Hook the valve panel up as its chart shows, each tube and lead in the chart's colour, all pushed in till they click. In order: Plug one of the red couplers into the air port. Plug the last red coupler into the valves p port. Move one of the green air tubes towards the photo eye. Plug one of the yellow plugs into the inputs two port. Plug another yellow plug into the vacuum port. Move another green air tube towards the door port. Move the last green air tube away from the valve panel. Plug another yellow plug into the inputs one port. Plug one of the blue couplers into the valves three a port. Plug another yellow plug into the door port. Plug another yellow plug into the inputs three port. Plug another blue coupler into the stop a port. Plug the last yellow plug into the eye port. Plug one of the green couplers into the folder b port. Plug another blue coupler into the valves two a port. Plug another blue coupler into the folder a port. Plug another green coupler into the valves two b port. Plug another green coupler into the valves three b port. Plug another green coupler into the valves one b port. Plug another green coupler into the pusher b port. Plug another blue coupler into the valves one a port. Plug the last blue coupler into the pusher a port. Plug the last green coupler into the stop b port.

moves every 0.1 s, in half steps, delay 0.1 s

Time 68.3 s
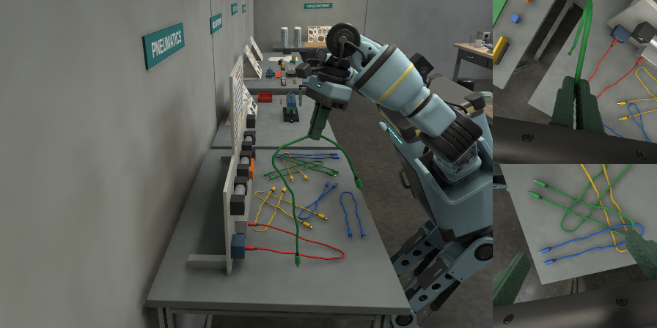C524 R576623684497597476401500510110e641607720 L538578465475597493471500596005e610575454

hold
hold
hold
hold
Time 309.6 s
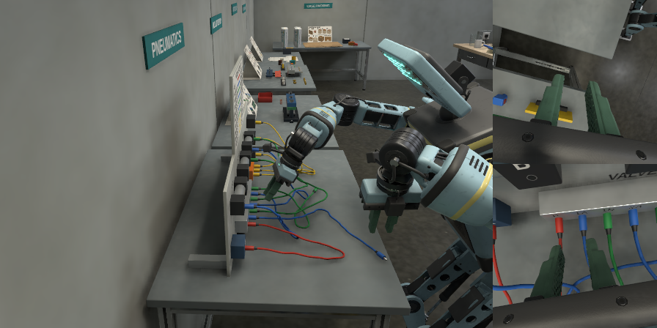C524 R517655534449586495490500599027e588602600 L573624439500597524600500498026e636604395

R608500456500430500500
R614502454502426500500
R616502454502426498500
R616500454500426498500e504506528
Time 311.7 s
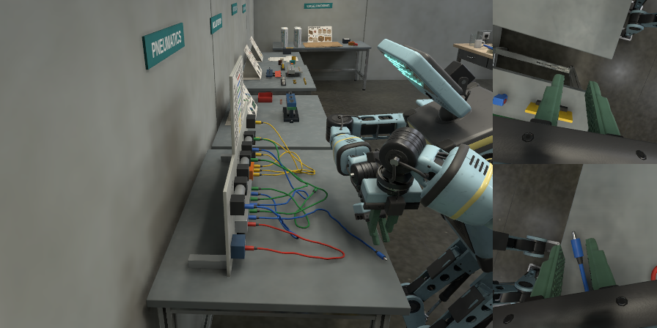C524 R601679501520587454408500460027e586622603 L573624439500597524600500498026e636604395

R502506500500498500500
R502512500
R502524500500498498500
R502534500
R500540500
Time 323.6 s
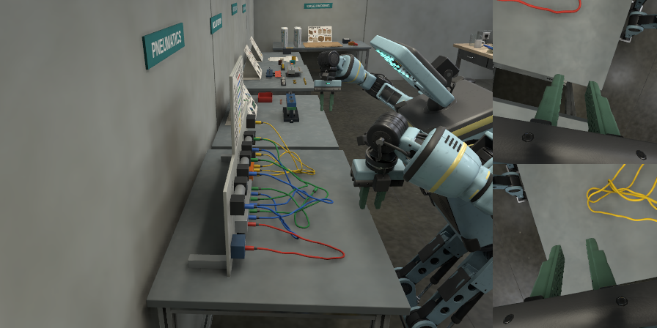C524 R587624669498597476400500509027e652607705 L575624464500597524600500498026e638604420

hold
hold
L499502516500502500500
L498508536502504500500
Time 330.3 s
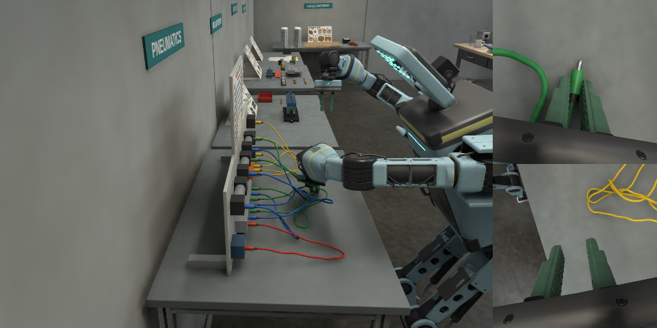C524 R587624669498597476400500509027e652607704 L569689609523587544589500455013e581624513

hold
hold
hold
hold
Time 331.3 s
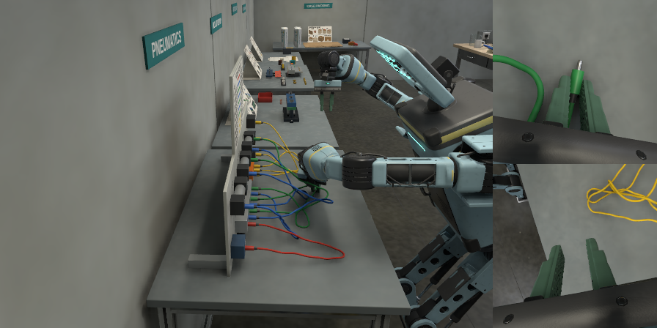C524 R586624669498597476400500509027e652607704 L571688610523587544589500455013e581623514

L574462538502494500500
L573458522500490500500
L561452489500484500500
L549452453500478498500
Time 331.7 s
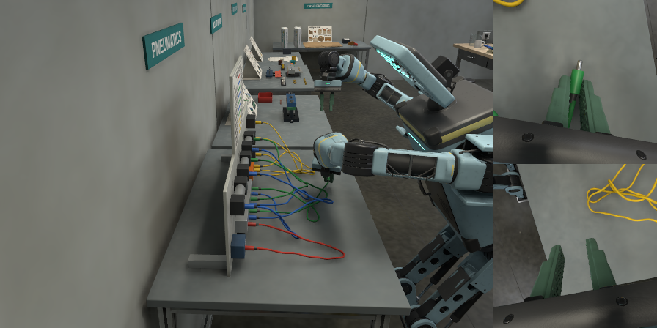C524 R587624669498597476400500509027e652607704 L586681617520587546591501459013e582614517

L538450426500472498500e504408432
L533448412500470498500e516398427
L533446408500468498500
L531450408500468498500
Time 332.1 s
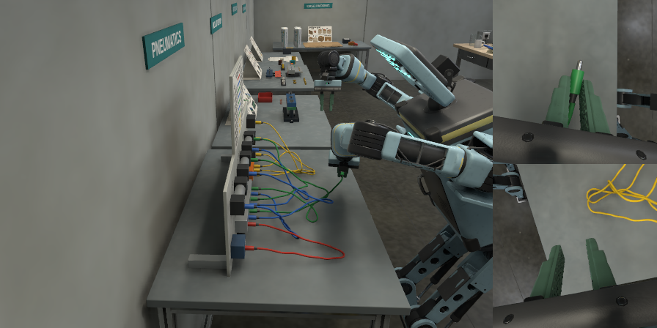C524 R586624669498597476400500509027e653606704 L595670603510586549598501478013e584594504

L521448409500466498500
L509452407500464498500
L491456406500462498500e537468404
L473458407498460498500e528500392
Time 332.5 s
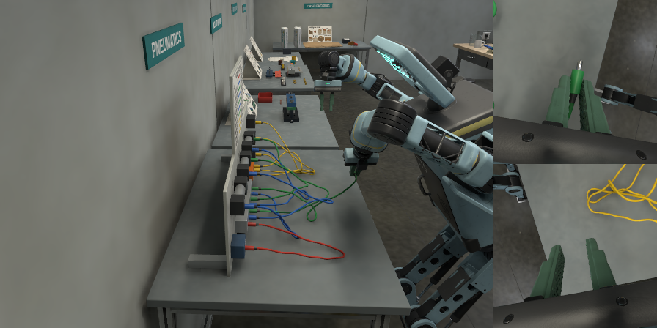C524 R587624669498597476400500509027e652607704 L599659583498586551600500504013e592577486

L461460406498456498500e532512392
L457460406498456500500e536520396
L455460406498456500500e541524402
L455460406498456500500e541532408
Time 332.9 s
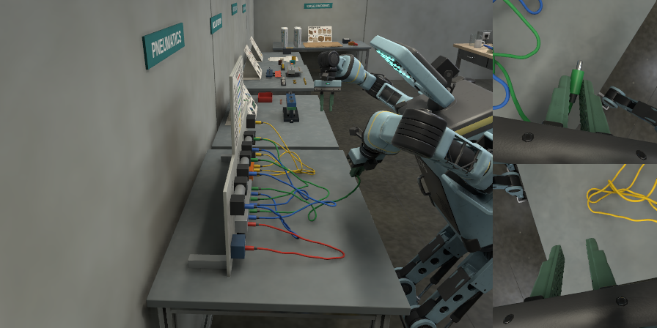C524 R586624669498597476400500509027e652607704 L592650562483586548594500535013e599578462

L455460406500456500500e543540413
L453462406500454500500e546536423
L449464411498454498500e543524442
L444464421498456498500e530524460
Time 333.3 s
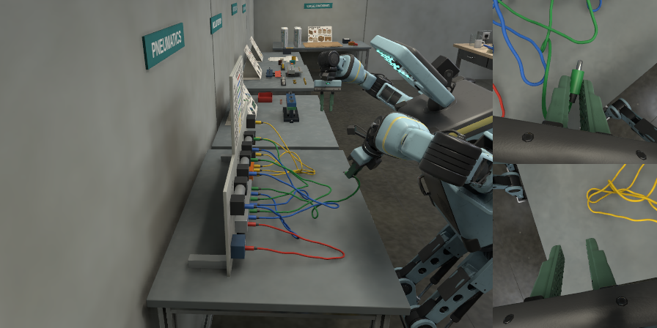C524 R586624669498597476400500509027e652607704 L583641542468586540577499563013e609586443

L427472440498458500500
L411484457498458500500
L398490474498458500500
L393492482498460500500
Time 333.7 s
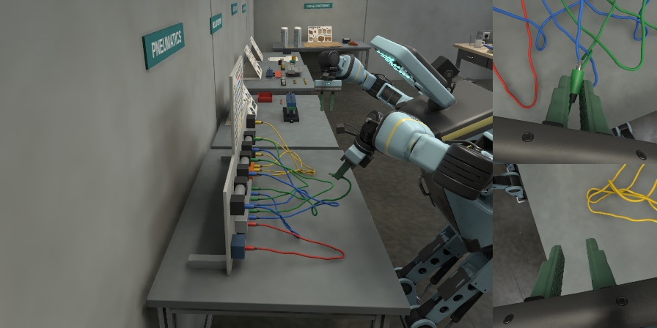C524 R587624669498597476400500509027e652607704 L567635529457586528553499585013e612589439

L397494488498462500500e464484544
L403500491500464502500e465484548
L412512499500466502500
L416526509498470500500
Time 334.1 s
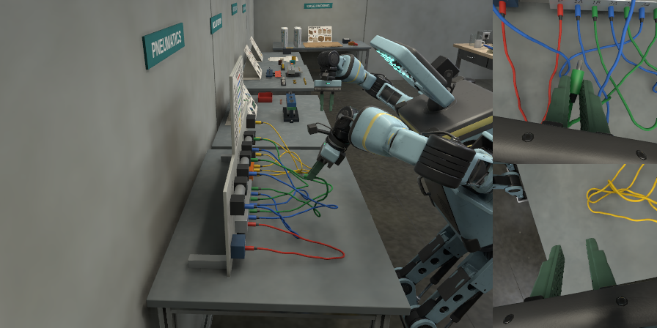C524 R586624669498597476400500509027e652607704 L545633526451586514526500596013e605587448

L417536517498478500500
L415538519500484502500e457514558
L413532515500490502500e463516554
L416522511e467520550
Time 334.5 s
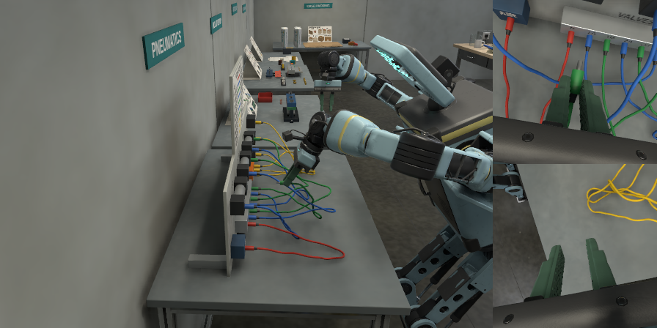C524 R586624669498597476400500509027e652607704 L527640528450586504508500600013e595589460

L434514506e476520535
L458508504500500502500e485510525
L480502503
hold
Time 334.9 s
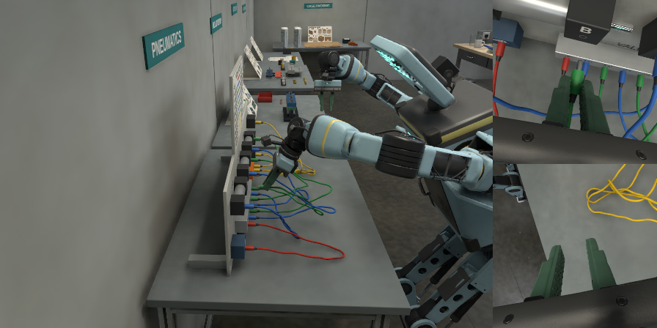C524 R586624669498597476400500509027e652607704 L513643530450586503506500600013e590592468

hold
hold
hold
L496500500
L492500498
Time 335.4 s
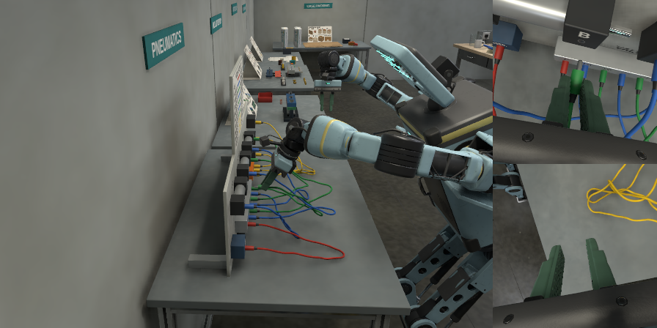C524 R587624669498597476400500509027e652607704 L512643530449586503506500600013e590592468

L486502497500502500500
L482502497
L484502499
L490500499498500500500
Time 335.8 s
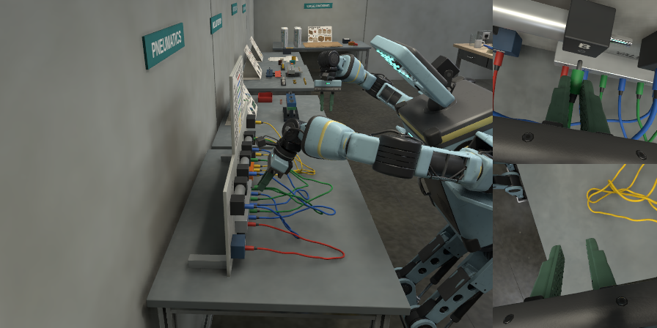C524 R587624669498597476400500509027e652607704 L509644530449586504507500600013e589593470

L494500498
hold
hold
hold
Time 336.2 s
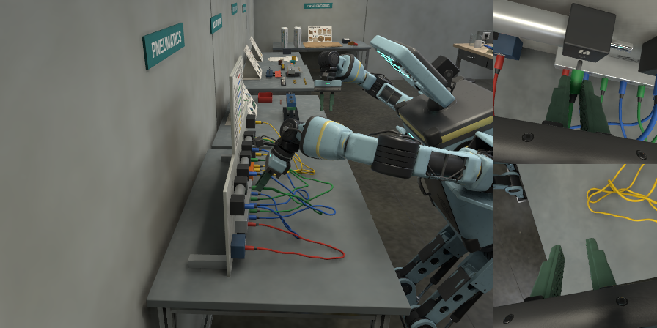C524 R587624669498597476400500509027e652607704 L508644530449586503507500600013e588594471

hold
L500498500
L500496502
L498496502
L494498500
L490502501
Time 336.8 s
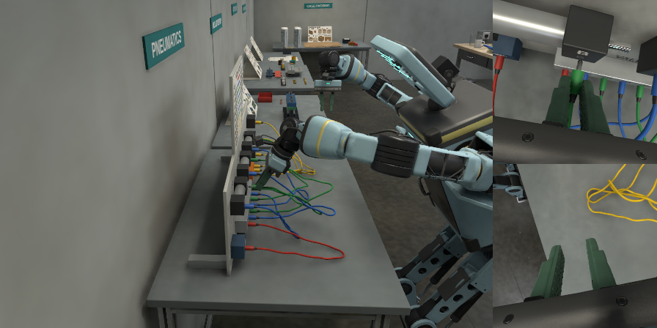C524 R587624669498597476400500509027e652607704 L508643530449586503507501600013e588594471

L486504501
L484502501500500502500
L482500501
L476500501500500504500
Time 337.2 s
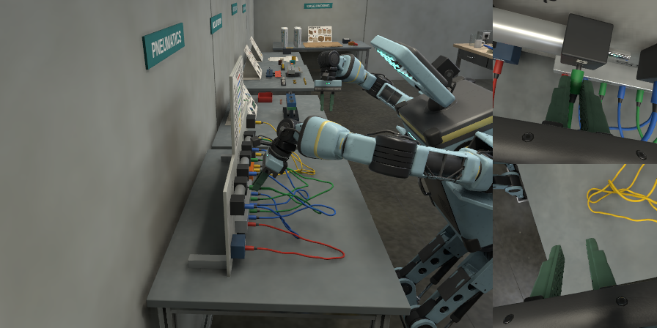C524 R587624669498597476400500509027e652607704 L505643530449586503507500600013e587594473

L472502502500500506500
L476502501
L480502499
hold
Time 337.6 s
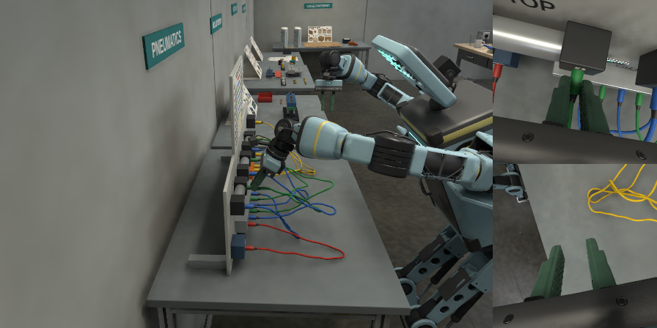C524 R587624669498597476400500509027e652607704 L504643530449586503507501600013e587595474

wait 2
L492500498502500504500
L502500500502500500500
L504500500
L504500500
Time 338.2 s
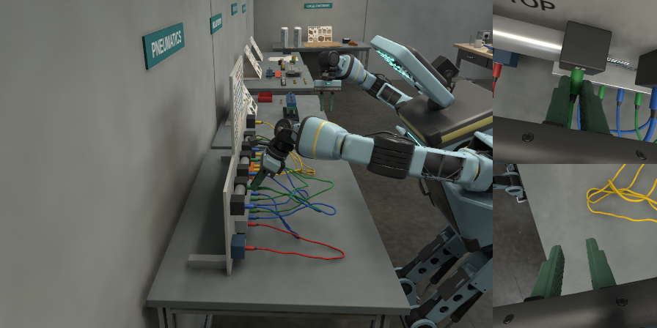C524 R586624669498597476400500509027e652607704 L504643530449586504507500600013e587595473

hold
hold
L504500500500500500515
L504500500500500500513
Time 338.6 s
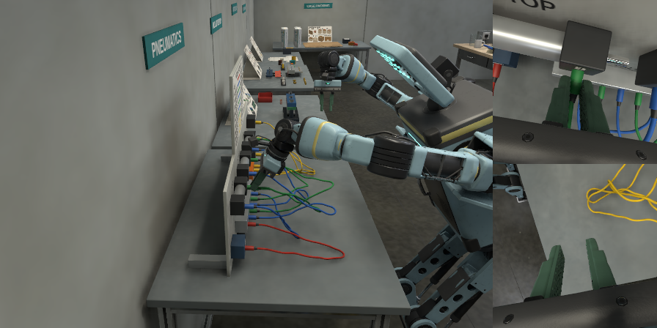C524 R586624669498597476400500509027e652607704 L504643530449586504507500600014e587595473

hold
hold
L502498500
L514492499
L528484496500502500500e513480481
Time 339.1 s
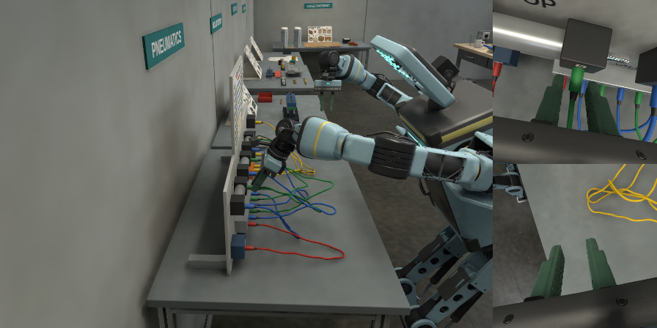C524 R586624669498597476400500509027e652607704 L505643530449586504507500600026e587595473

L551472489500506498500
L573462480500512496500
L582466457498528494500
L580476433498544492500
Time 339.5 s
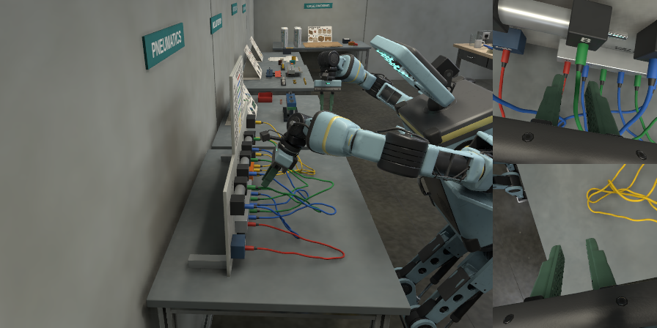C524 R586624669498597476400500509027e653607704 L515638528450586506511500599026e592591464

L583480415497556490500e570512394
L587482405495562488500
L589480403493566488500
L589482403491568488500
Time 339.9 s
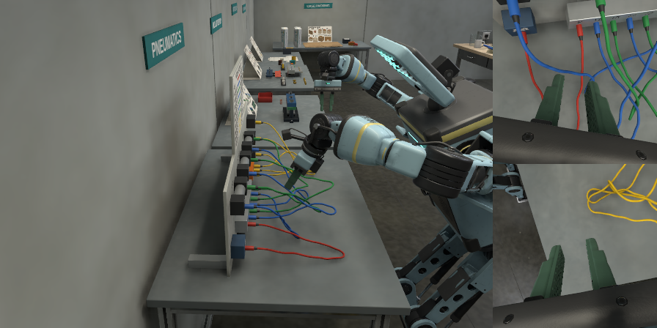C524 R586624669498597476400500509027e653607704 L533633510461590521548501588026e607593442

L589482403489568491500
L589482403489566491500
L589482403490566493500
L589482403488566493500e562516464
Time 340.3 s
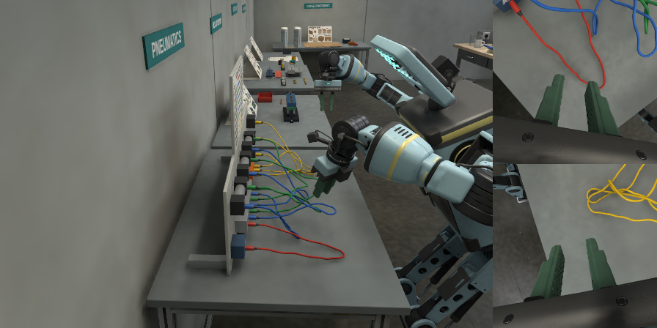C524 R587624669498597476400500509027e653607704 L552629489480594529584501554026e622600428

L585484409488564495500
L576484418488558497500
L557488439490542499500
L534494462494526498500
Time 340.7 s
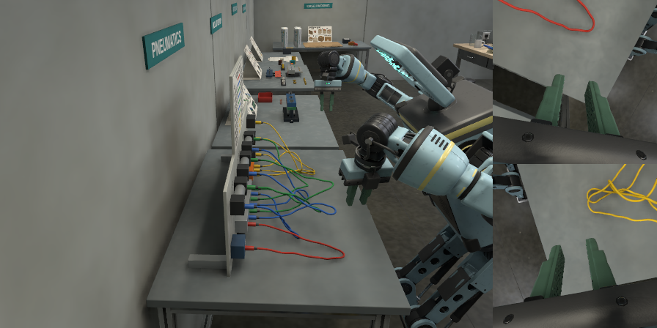C524 R587624669498597476400500509027e652607704 L570625470496596527599501510026e634604421

L515496481498514498500
hold
hold
hold
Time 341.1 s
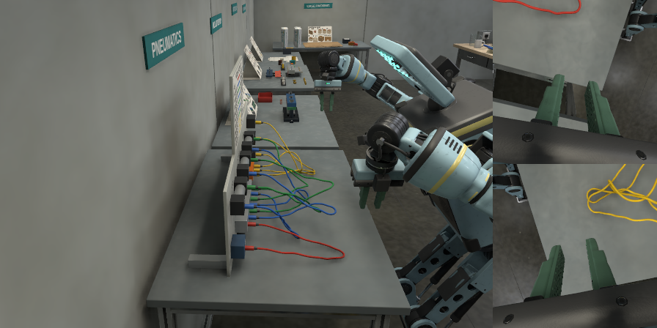C524 R587624669498597476400500509027e652607704 L575624464500597525600500498026e637605420

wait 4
L502500500
hold
L500500500
hold
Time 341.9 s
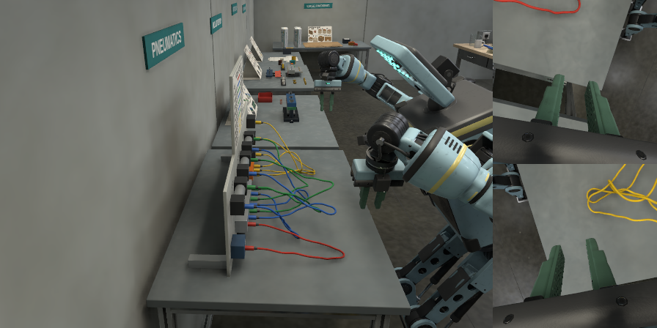C524 R587624669498597476400500509027e652607704 L575624464500597525600500498026e637605420

hold
hold
hold
hold
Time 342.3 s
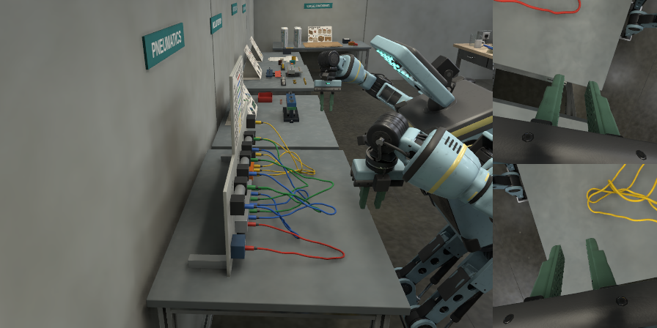C524 R587624669498597476400500509027e652607704 L575624465500597525600500498026e637605420

done
